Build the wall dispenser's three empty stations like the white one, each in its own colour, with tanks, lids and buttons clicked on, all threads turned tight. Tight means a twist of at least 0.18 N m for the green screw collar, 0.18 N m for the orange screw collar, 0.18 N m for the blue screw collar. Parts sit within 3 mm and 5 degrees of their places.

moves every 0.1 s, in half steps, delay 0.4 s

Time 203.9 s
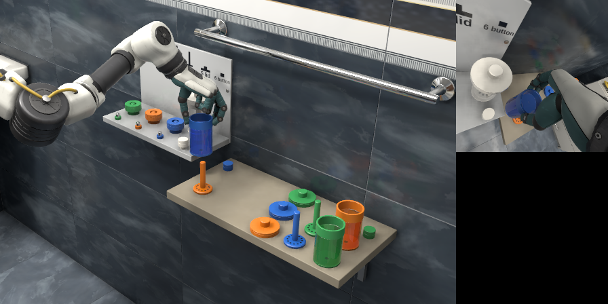C527 R488646581500600500600500510048t515516624i525578625m506579625r489544555l478543550e415617515

R460486579500486500500t507559471i497468490m499470488l501499502
R485508589500486500500t507560470i497468490m499470488r500500501
R506528596500484500500m499469488r500500499l500501499
R515536592500486500500t506555474i496470491m500471489
R515536572500488500500t505549480i496473493m500474492
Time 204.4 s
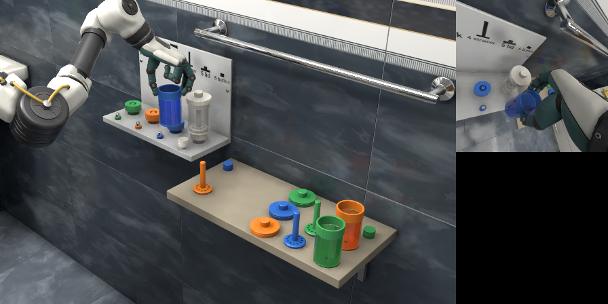C527 R470634591501600500598499519048t515515624i524578625m506579625r490543555l478542550e412623524

R511530547t504543485i497477495m501478494r500501499
R506516521t502535490i497481496m501482495r500501498l500500499
R501504504502500499500t501527494i498485498m501486497l500501499
R497496500t500518497i498489499m500490498r500501498
Rt500513498i499492499m500493499r500501500
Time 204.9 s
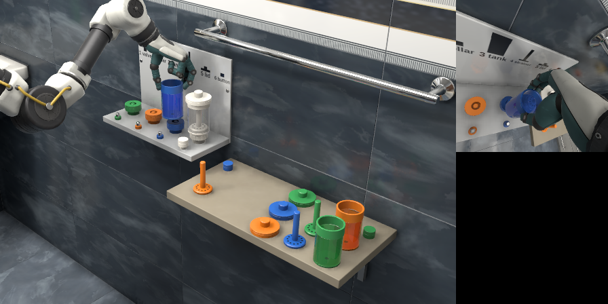C527 R469639613500600500595500531047t515516624i525577625m505579625r490543556l478542551e402630552

Rt501517497i499491498m500491498r500500501l501499501
R497500500t502529493i498485497m500486496r500499502l501499502
R497506500499500498500t504546485i497477495m500478493r500499502
R497514500t507559472i497469491m499470489
R497520500t508559471i497468490m499469488
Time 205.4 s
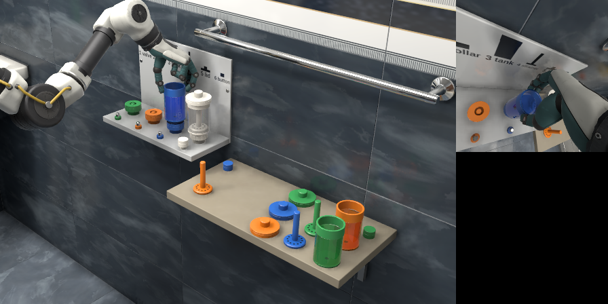C527 R470642617500600500595500533049t514514625i524578626m506579626r490544554l477543550e401631555

R499522498r500500499
R499528498t507555474i496470491m500471489l500500499
R499532498t506549480i496474493m500475492
R499532498t505542485i497478495m500478493
Rt504535490i498482496m500482495r499501499
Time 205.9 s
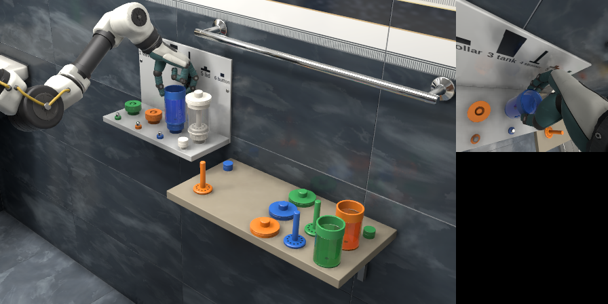C527 R470644618501600500595499533047t514516624i524577625m506579625r490543557l478542551e400632555

Rt503527494i499486498m500486497
Rt502524496i499488499m500488498
R497526500t503531494i498485498m500485497
R497508500t504540489i498481496m500481495
R497490500t506551480i497475493m499475492r500499501
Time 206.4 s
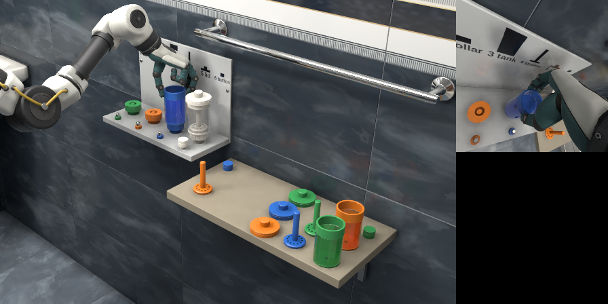C527 R470645618502600501595498533047t514515624i524577625m506579625r490543556l478542551e400632554

R497488500t507557474i496470491m499471489
hold
Rt507556475i497472492m500473490
Rt506551479i497475493m500476491
Rt505544485i497479495m500479493r500501499
Rt502523495i498489498m499489497
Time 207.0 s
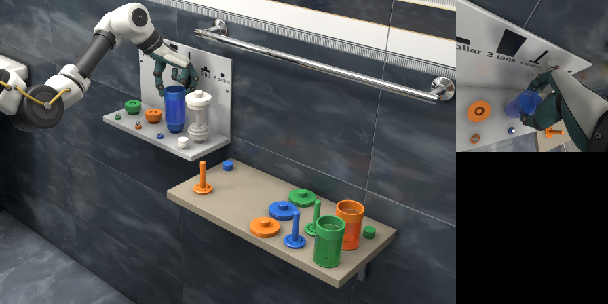C527 R471645618500600500595500533047t515515624i525576625m506578625r490543556l478542551e400631555

R497494500t499500500i500499500m500499500r500499500
R497496500t500498500i500502500m500502500r500499501
R497496500500500500500t500497500i500504500m500504500
Rt501490499i500510500m500510500r500499502l500499501
Rt501488499i499513499m500513499l501498505
Rt501493500i499507500m500506500r500498506l501499504
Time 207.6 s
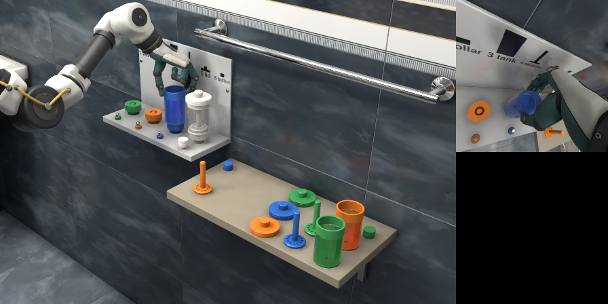C527 R470645618501600500595500533048t514514624i524577625m506579625r490543556l478542550e400631555

Rt500500501m501500500l501499506
R497484500i500498500m500497500
R494462499t500503500m500498500r500500502l501499504
R485446507500496500500t500504500i500495500m500495500r500500504
R467446516500490500500i500494500
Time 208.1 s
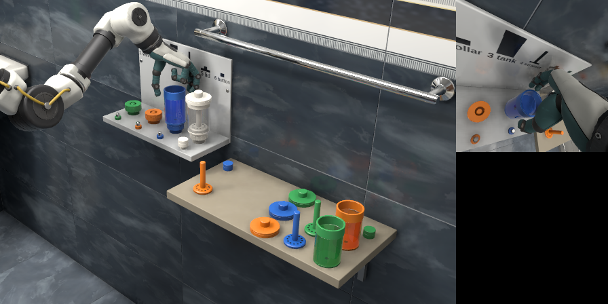C527 R470644618501600500595500533073t515502624i524589625m506591625r490541559l478540554e400631555

R444464528500482500500t500504500m500495500l500500501
R425486537500476500500t500504500m500496500
R414512543500472500500t500504500
R413530544500470500500t500504500i500497500m500497500
R418544545501468502500t501519498i499490499m500491498r500500498l501500498
